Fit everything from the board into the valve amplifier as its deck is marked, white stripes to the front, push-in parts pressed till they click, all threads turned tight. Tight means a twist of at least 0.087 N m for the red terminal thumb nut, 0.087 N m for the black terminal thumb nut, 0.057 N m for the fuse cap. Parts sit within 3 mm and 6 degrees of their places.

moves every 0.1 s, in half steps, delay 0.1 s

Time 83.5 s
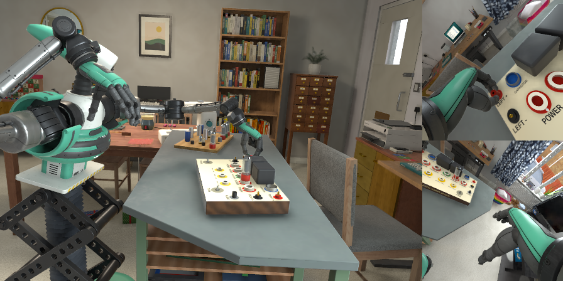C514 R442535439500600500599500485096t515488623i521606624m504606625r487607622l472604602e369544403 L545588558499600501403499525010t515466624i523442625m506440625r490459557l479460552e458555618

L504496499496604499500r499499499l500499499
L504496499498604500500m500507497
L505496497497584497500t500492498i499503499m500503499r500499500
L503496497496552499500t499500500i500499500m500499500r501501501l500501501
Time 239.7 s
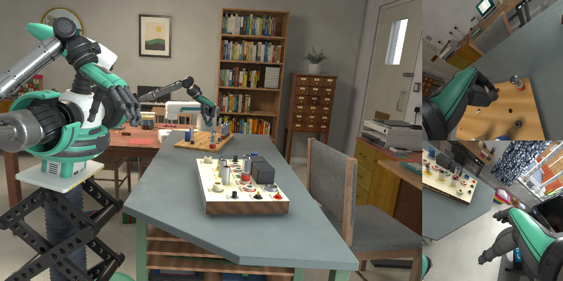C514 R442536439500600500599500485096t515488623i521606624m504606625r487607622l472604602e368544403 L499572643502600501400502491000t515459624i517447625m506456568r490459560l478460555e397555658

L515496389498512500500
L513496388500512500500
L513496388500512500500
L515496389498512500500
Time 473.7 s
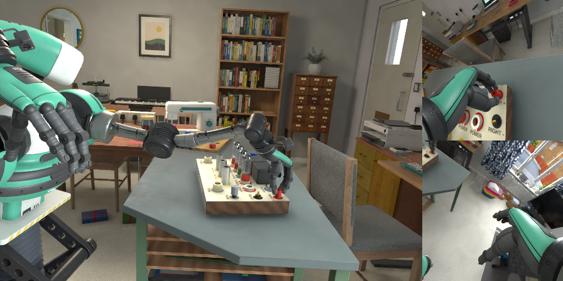C514 R441536361500600500599500485096t515488623i521606624m504606625r487607622l472604602e366544326 L555588471500600500419500441013t515468624i523440625m506440625r490459565l479461559e463561497

L502500501500544500500t502481494i498510497m500508497r500500497l501500497
L502498501499588502500r500500497
L501498503497612501500i498508497m500507497l500500498
L501498503498618499500r500500497l500500498
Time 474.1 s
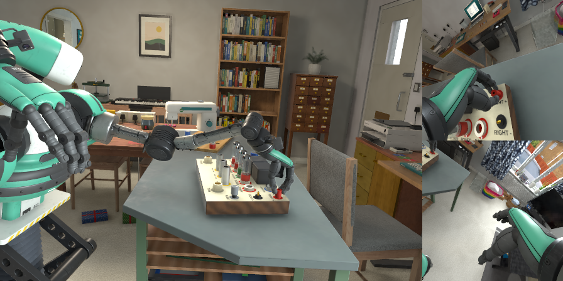C514 R441536361500600500599500485096t515488623i521606624m504606625r487607622l472604602e366544326 L555588471499600501405500469010t515466624i523441625m506442624r490460561l479461556e462567504

L502498501498616499500
L502498501497612498500t500485494i499508497m500506497l500500498
L503496499497584498500t500494498i500503499m500502499r500499500l501500500
L503496499497548498500t500501500i500499500m500499500r500500501l500500501
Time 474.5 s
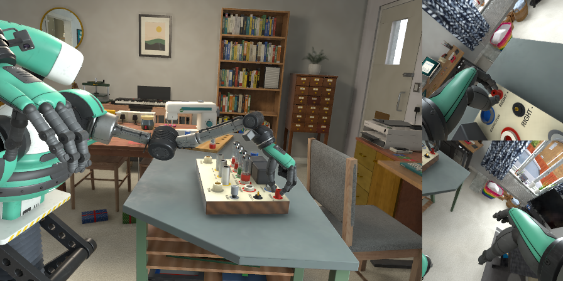C514 R441536361500600500599500485096t515488623i521606624m504606625r487607622l472604602e366544326 L555588471499600501413499550010t516466624i523441625m506442624r490460559l479461554e462567512

L501496498498522499500m500498500
L500498500498510499500t499501500i499498500m500497500r500500501
L500498500498498499500t499501500i500498500m500497500
L502500501500484500500t499502499i500497500m500497500
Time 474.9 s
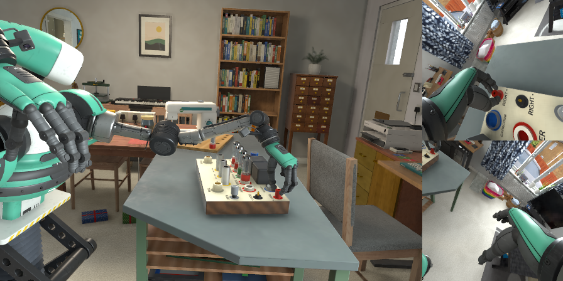C514 R441536361500600500599500485096t515488623i521606624m504606625r487607622l472604602e366544326 L556588471500600500427500569014t517469625i523439625m506440624r490460560l478461554e463563511

L499500502502448501500e493524517
L499500502502412501500
L497500498500392500500t500501500m500499500r500500502l500500502
L498500499500384500500t499500501m500499501r500500506l501500505
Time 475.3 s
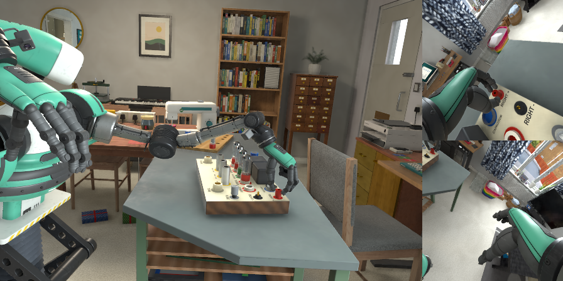C514 R441536361500600500599500485096t515488623i521606624m504606625r487607622l472604602e366544326 L556588471500600501408499539019t516471624i523436625m506437624r490460560l478461555e462568513

L499500497502380501500t499497501i500504500m500503501
L499500497502380501500t499496501
L498498496502414501500t499495500i500504500m500505500l500500501
L497498498503462499500t500498499m500501500
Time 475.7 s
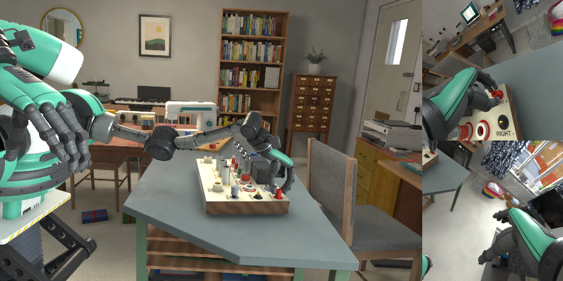C514 R441536361500600500599500485096t515488623i521606624m504606625r487607622l472604602e366544326 L556588471500600499411500455016t515470625i523439625m506439625r490460566l479461559e462565502

L499500502502492501500t501492497i500502499m500502498r500500499l500500499
Lt502485495i499505498m500506497r500500497l500500497
Lt503479493i499508497m500509496l501500497
Lm500508497r500500497
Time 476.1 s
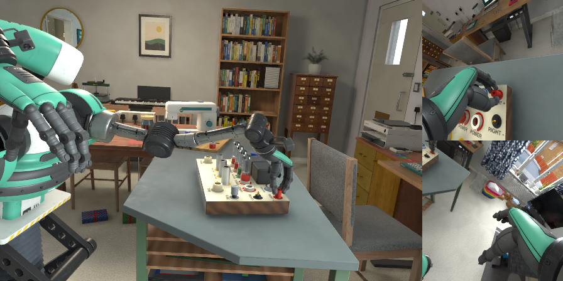C514 R441536361500600500599500485096t515488623i521606624m504606625r487607622l472604602e366544326 L555588471500600500419500441012t514468624i523441625m506441624r490460565l479461558e463561497

L500498500500520500500i499508497r500500497l501499498
L502498501500548500500l500500498
L502498501498566499500r500500497l500500498
L502498501498572499500r500500497l500500498e496528560
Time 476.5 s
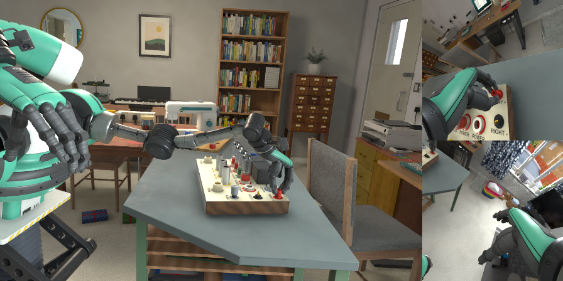C514 R441536361500600500599500485096t515488623i521606624m504606625r487607622l472604602e366544326 L555588471500600500411500455010t515467624i524441625m506442624r490460561l479460555e462564501

L502498501498572499500
L502498501498572499500t501481493r500499497l500499498
L502496501498572499500
L502496501498570499500
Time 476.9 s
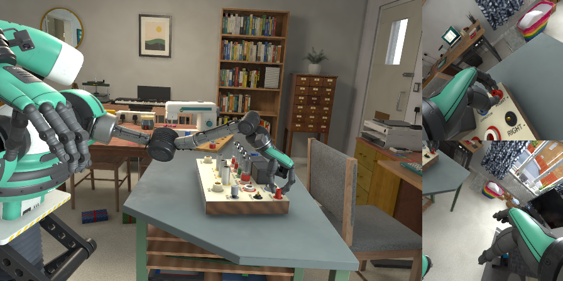C514 R441536361500600500599500485096t515488623i521606624m504606625r487607622l472604602e366544326 L555588471500600500400500505010t516467624i524441625m506442624r491460558l479460553e462569511

L502496501498570499500r499499499l500499499
L503496499498570499500t500483494m499506497
L501496498498558499500t500492498i499504499m500503499
L501496498498538499500t500501500i500499500m500499500r501501500l500501501
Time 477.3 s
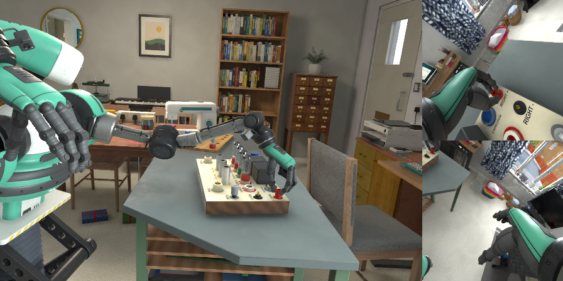C514 R441536361500600500599500485096t515488623i521606624m504606625r487607622l472604602e366544326 L555588471499600501415499553010t516467624i524441625m506442624r490458557l478459552e462566513

L501496498498522499500t500501500
L500498500498510499500t500501500i500498500m500498500
L500498500500498500500t500501500i500498500m500497500
L500498500500486500500t500502499i500497500m500497500
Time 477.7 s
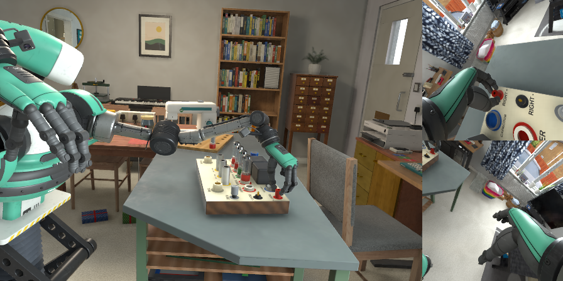C514 R441536361500600500599500485096t515488623i521606624m504606625r487607622l472604602e366544326 L556588471500600500427500569014t516470625i524439625m506441625r491459557l478460552e463563511

L500500500500454500500i500499500
L499502502502416501500
L497502501502392501500
L498500499502384501500t499501501i499499501m500499501r499501504l501501504
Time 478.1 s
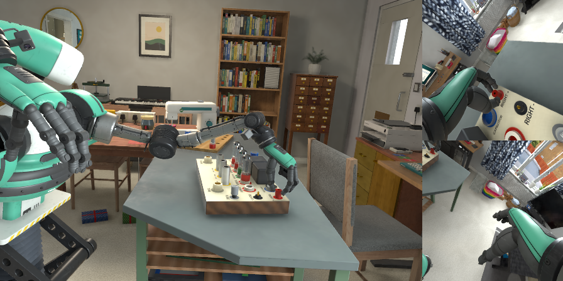C514 R441536361500600500599500485096t515488623i521606624m504606625r487607622l472604602e366544326 L556588471500600500409499541019t516471624i524437625m506438625r491459557l478460552e462568513

L499500497502380501500t499497501i500503501m500503501r499500509l501501507
L499498497502380501500i500504500m500504500
L498498499503410499500t500494500i500506500m500505500
L497498501503458499500t500498500i500502500m500501500r500500502
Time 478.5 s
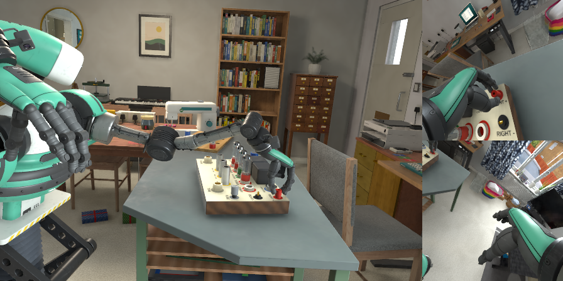C514 R441536361500600500599500485096t515488623i521606624m504606625r487607622l472604602e366544326 L556588471500600499410499457016t515470625i524439626m506440625r490460564l479461559e463565502

Lt501491498i499504499m500504498r500500499l500500499
Lt501485495i498506497m499508496r500500497l500500497
Lt501486495l501500497
L500498500500518500500r500500497
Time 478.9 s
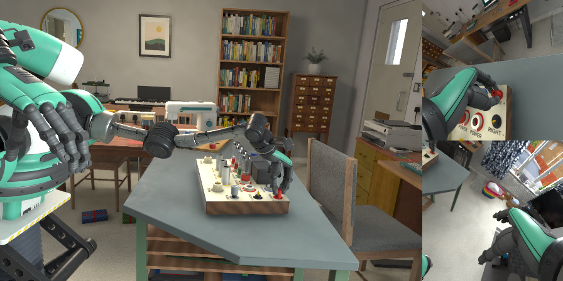C514 R441536361500600500599500485096t515488623i521606624m504606625r487607622l472604602e366544326 L555588471500600500419500441011t515467624i524442625m506441625r490460564l479461558e463562497

L499498502500546500500t501485495i499507498m500507497r500500497l501499498
L501498503500564500500t500488496i499506498m501506497l500500498e496532560
L501498503500570500500r500500497l500500498
L501496503498570499500t500485495i499507497m500507497l500500498
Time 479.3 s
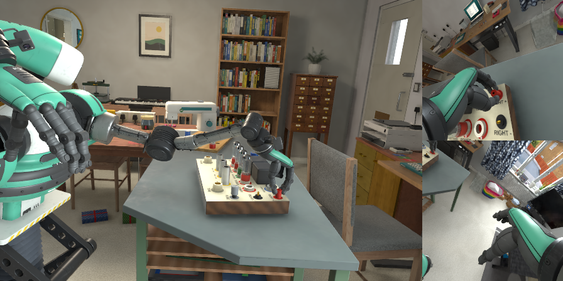C514 R441536361500600500599500485096t515488623i521606624m504606625r487607622l472604602e366544326 L555588471500600500406500466010t515467624i523442625m506441625r490460561l479460555e462566504

L501496503498570499500t501483494m499508496r500499497l500499498
L501496503498570499500t501482493i499508497l500499498
L501496503498570499500l500499498
L502496501498570499500t500483494r500499499
